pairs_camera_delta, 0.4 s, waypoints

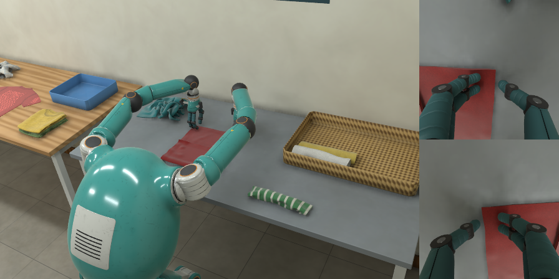R 153 -27 2018, 9 82 57, -50 53 -69, 30, tips 0 -24 146, 12 23 146, -12 23 147. L -61 -79 2130, 11 82 57, 49 -54 68, 31, tips 0 25 146, 12 -23 146, -12 -23 147. Base. Camera 1153, -10 -82 -56

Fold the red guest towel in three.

R: position x=-1 y=+5 z=+1 rotation rx=+0.0 ry=+0.1 rz=+0.0 grip=+1 thumb thumb_x=+0 thumb_y=+0 thumb_z=+0 index index_x=+0 index_y=+0 index_z=+0 middle middle_x=+0 middle_y=+0 middle_z=+0 | L: position x=+0 y=+6 z=+2 rotation rx=-0.4 ry=-0.1 rz=+0.2 grip=-1 thumb thumb_x=+0 thumb_y=+0 thumb_z=+0 index index_x=+0 index_y=+0 index_z=+0 middle middle_x=+0 middle_y=+0 middle_z=+0 | base forward=+0 left=+0 turn_left=+0.0
